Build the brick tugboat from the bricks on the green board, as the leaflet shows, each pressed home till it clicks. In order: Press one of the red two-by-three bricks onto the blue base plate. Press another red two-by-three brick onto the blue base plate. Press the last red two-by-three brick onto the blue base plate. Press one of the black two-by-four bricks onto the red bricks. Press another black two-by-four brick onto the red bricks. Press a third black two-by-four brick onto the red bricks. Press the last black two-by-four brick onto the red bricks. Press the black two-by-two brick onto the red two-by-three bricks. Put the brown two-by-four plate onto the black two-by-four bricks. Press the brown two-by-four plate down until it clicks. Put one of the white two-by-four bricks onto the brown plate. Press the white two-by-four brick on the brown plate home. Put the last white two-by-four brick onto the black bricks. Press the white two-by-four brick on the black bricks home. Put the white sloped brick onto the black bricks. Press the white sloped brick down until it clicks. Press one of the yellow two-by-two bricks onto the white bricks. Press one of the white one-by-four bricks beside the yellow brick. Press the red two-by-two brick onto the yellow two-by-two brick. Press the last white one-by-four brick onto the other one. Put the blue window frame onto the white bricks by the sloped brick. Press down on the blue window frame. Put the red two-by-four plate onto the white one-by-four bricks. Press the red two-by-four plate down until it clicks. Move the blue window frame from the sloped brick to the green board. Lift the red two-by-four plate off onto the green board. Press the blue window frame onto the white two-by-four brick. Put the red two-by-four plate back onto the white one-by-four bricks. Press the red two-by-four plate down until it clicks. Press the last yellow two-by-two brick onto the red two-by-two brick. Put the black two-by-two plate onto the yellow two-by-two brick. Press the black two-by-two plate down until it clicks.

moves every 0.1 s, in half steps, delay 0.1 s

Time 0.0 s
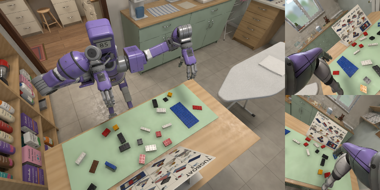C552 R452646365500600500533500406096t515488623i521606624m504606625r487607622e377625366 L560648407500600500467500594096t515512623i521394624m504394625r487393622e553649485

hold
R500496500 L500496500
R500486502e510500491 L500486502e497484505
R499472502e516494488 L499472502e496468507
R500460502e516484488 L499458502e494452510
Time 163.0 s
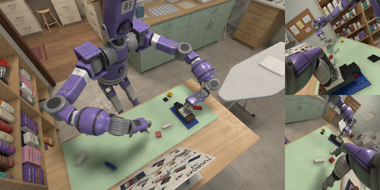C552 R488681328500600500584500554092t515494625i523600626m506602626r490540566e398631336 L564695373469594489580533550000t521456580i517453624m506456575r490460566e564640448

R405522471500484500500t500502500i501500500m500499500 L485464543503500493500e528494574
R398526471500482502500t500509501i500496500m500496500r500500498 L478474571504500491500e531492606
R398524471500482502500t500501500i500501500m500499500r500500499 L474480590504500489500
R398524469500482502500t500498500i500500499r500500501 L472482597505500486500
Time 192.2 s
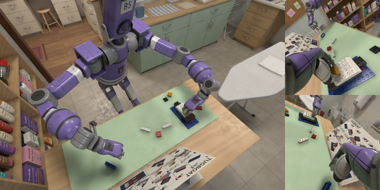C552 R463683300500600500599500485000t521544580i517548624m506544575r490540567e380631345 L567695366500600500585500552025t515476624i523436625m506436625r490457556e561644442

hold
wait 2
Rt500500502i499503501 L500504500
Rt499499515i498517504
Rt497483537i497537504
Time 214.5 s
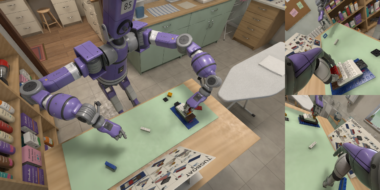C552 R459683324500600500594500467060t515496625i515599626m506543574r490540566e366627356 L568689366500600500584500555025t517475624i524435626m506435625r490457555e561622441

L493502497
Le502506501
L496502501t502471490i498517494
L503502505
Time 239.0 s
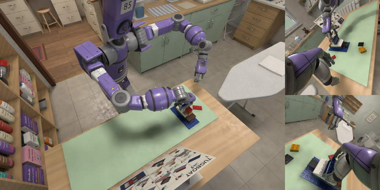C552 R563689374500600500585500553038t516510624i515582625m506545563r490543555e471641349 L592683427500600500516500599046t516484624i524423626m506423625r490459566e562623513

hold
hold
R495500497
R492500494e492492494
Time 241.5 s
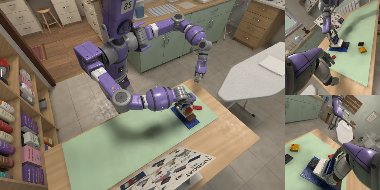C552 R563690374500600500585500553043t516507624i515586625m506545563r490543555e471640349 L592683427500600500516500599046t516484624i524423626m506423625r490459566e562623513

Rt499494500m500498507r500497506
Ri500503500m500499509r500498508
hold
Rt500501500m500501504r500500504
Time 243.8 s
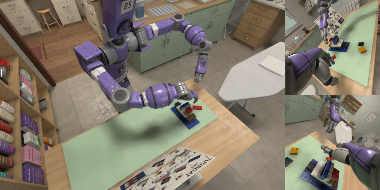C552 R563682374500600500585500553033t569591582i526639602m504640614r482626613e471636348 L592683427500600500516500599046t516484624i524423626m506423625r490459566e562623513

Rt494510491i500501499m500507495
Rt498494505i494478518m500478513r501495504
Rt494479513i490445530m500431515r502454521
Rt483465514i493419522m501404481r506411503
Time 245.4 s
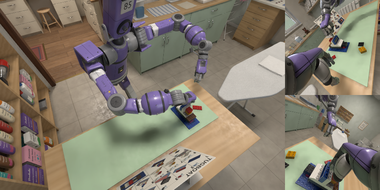C552 R563683374516597516582478552000t522544581i517548624m506543574r490540566e464646345 L592683427500600500516500599046t516484624i524423626m506423625r490459566e562623513

R499506496515500484500
R500506498510500489500
R500508498
R500512500e500500498
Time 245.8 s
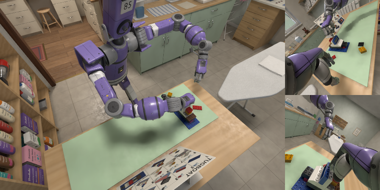C552 R564684374524594523580467550000t522544581i517548624m506543574r490540566e461651345 L592683427500600500516500599046t516484624i524423626m506423625r490459566e562623513

R500516500
R500520500
R500526500
R500530500
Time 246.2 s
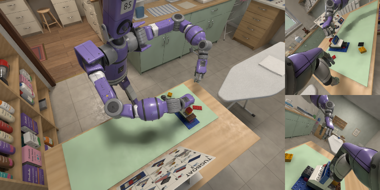C552 R564686374525594524580466550000t522544581i517547624m506543574r490540566e461652345 L592682427500600500516500599046t516484624i524423626m506423625r490459566e562623513

hold
R500524498i500501500
R500512498
R500504500
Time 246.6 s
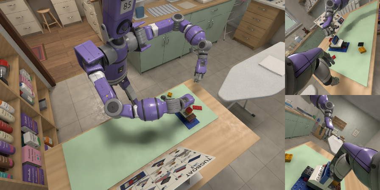C552 R564686374525594524580466550000t522544581i517548624m506543574r490540566e461652345 L592683427500600500516500599046t516484624i524423626m506423625r490459566e562623513

R500496500
R498492499i500499500
R490490494i500498500
R488494495i500499500
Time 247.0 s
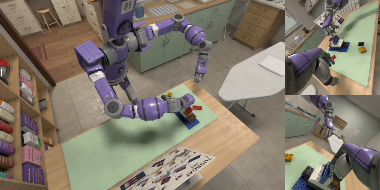C552 R563685373524594523580467550000t522544581i517548625m506543574r490540566e460651344 L592683427500600500516500599046t516484624i524423626m506423625r490459566e562623513

R493498496
Ri500501500
hold
hold
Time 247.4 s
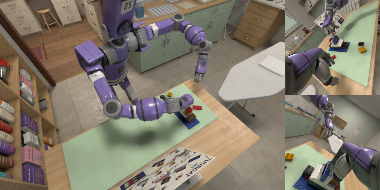C552 R562684372524594523580467550000t521544581i518546624m506543574r490540566e459651344 L592683427500600500516500599046t516484624i524423626m506423625r490459566e562623513

R500502500
R500504500i500502501
R500512500
R500518500
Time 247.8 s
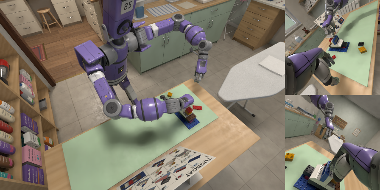C552 R562685372524594523580467550000t522544581i518547624m506543574r490540566e459651344 L592683427500600500516500599046t516484624i524423626m506423625r490459566e562623513

R500524500
R500526500i499501500
hold
Ri499502501
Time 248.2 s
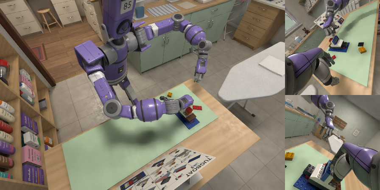C552 R562686373525594524580466550000t522544581i518546624m506543574r490540566e459653344 L592683428500600500516500599046t516484624i524423626m506423625r490459566e562623513

R500516498
R500508498i499503501
R500508498
R500508500
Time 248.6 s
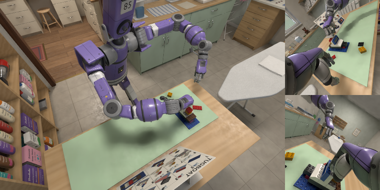C552 R562686372524594523580467550000t522544581i517547624m506543574r490540566e459652344 L592683427500600500516500599046t516484624i524423626m506423625r490459566e562623513

Ri499502501 L500500500
hold
Ri499503501
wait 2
Lt499503501i499496501m500504498
Lt499511501i497486501m499520487
Lt499521500i495481500m499528472
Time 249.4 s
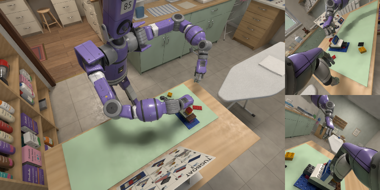C552 R562686372524594523580467550000t522544581i517548624m506543574r490540566e459652344 L592683427500600500516500599048t515486625i523420626m506426624r490459566e562623513

Lt500523498i494478497m500526459
Ri499503501 Lt501517497i495485497m501513465
Lm501504483
Li498498499m501502493
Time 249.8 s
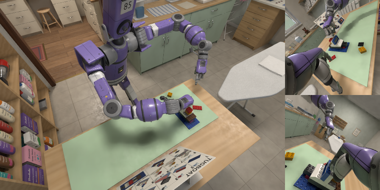C552 R562686372524594523580467550000t522544581i517548624m506543574r490540566e459652344 L592683427500600500516500599069t515510623i516395624m506456579r490459566e562623513

Lm500500496
hold
hold
hold
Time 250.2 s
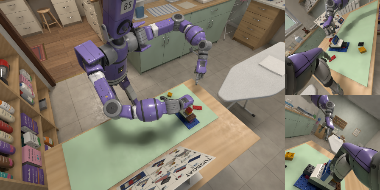C552 R562686372524594523580467550000t522544581i517548624m506543574r490540566e459652344 L592683427500600500516500599071t515512623i515395623m506456574r490459566e562623513

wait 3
R500508500i499504501 Lt499498501i500502501
R500500500 Lt500488502i500513502
R498490500 L501500498t500484501i500518498
R494474501499498502500 L501498485t500486498i500514496
R482462504499494502500i500502501e493472487 L500498467t500491493i500510488
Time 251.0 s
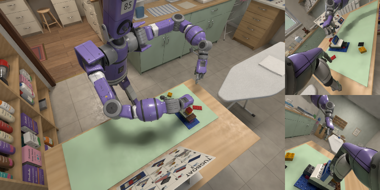C552 R561684373523594523580468551000t522544581i517548625m506543574r490540566e459651344 L592683426500600500516500599047t515497624i515413623m506456574r490459566e562623512

R453468509495486505500i500500501 L501516442t500490487i501510485
R421488513492476508500i500499500 L500540424t500490485i501509488
R405500516490472509500 L500554414t500495491i501503494
R400502520488470509500 L499556410t500495494i500502499
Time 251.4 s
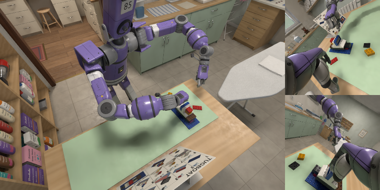C552 R548680375516596521573474563000t522544581i517548625m506543574r490540566e451647339 L592689412500600501516500599030t516485609i516423608m506456574r490459566e567622499

R398500520488468509500e448486480 L500554412t500499500i500502499
R396500521488468509500e448484481 L499556410t500496500i501506498m500500498r500500498
R398500520488468509500e449486483 L500554414t500499499i500501500m500501500r501500500
R396502521488468509500e449490485 L499552418t501496498i500502500m500501500
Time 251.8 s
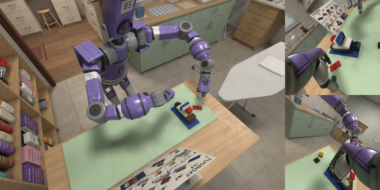C552 R527680379507599514559484579000t522544581i517548625m506543574r490540566e440645335 L592700394499600501516499599025t516482608i517427606m506456573r490459565e571626480

R394500521485468508500e448488488 L501540436t500502499i499497501m500500501r500500501
R396500521485468506500e449488492 L501526454t501501500
R398500522487468505500e449486494 L500514475t500501500
R408504520489472505500
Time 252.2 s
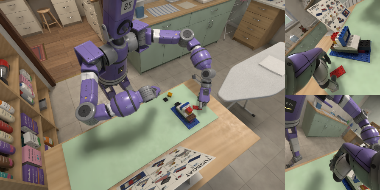C552 R506680383502600505541495591000t522544581i517548625m506543574r490540566e429642333 L592706384500600500516500599026t516482607i516425607m506456574r490460566e570631469

R431512514491478504500
R459518508495486503500
R481514505
hold
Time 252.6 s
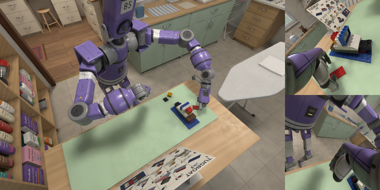C552 R495683384500600500531500595000t522544581i517548625m506543574r490540566e424642333 L592706384500600500516500599026t516482607i516424607m506456574r490460566e570631469

hold
hold
L502514501
L502528501
L500544502
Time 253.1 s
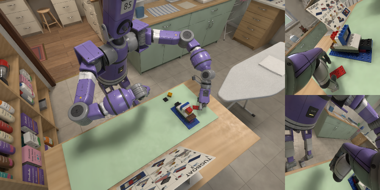C552 R495683385500600500531500595000t522544581i517548625m506543574r490540566e424642333 L592709384500600500516500599026t516482607i516424607m506456574r490460566e570632469

L500544500
L498540500e498518490
L500528498
L500514500
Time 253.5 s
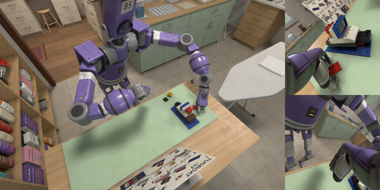C552 R495683385499600500531500595000t522544581i517548625m506543574r490540566e424643333 L592717384500600500516500599026t516482607i516424607m506456574r490460566e570637467

hold
L500504502
Li500500501
Lt500497500i500502501
Lt501495500i501504501
Li501505501
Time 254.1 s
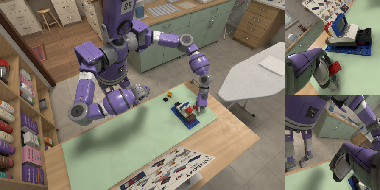C552 R495683385500600500531500595000t522544581i517548625m506543574r490540566e424643333 L592717384500600500516500599023t516479607i517426607m506456574r490460566e570637467

Li500505501
Li500505501
Li500505500
Lt500497500i500505500
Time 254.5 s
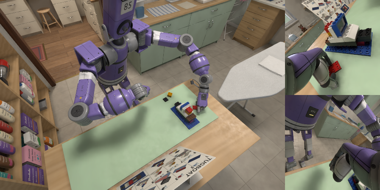C552 R495683385500600501531500595000t522544581i517548625m506543574r490540566e424643333 L592717384500600500516500599017t517477607i517432607m506456574r490460566e570637467

Lt500501500i500501500
Lt500497499i501503499m500500499r500500499
Lt500493497i501507497m500500497r500500497
Lt501490497i502509497
Li501509497m500500497r500500497
Lt501490497i502510497m500500497r500500497
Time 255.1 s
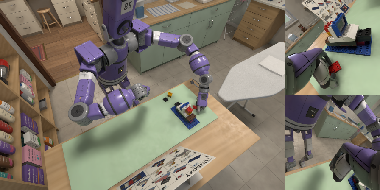C552 R495683385500600500531500595000t522544581i517548625m506543574r490540566e424643333 L592717384500600500516500599015t517475606i518433607m506456571r490459563e570637467

Lm500500497
Lm500500497r500500497
hold
Li501511496m500500497r500499497
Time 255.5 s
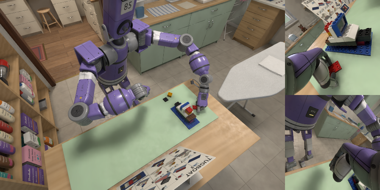C552 R495683385500600500531500595000t522544581i517548625m506543574r490540566e424643333 L592717384500600500516500599015t518475607i518433608m506456567r490459559e570637467

hold
Lm500500497r500499498
hold
hold
